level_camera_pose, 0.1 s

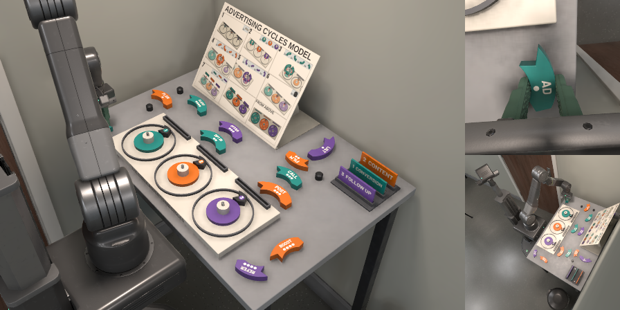R -407 1013 1229, 0 100 0, -77 0 -63, 30. Base. Camera 1040, 0 68 73, 100 0 0
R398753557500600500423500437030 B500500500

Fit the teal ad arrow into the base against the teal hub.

R400745557500600500426501433000
